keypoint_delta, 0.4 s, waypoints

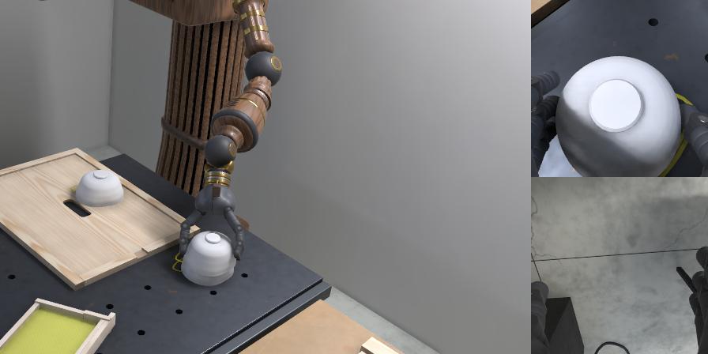R -805 688 1824, 0 100 0, 75 0 -66, 126, tips 0 -75 145, 23 74 147, 0 74 147, -23 74 147. L 7 887 1270, 3 69 -72, -100 9 4, 103, tips 0 61 145, 23 -59 147, 0 -59 147, -23 -60 146. Camera 942, 7 47 88, 99 -15 0

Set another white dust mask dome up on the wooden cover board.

R500499501501500500501500500 L501474500504500500495500501t500499500i500500500m500500500r500502500
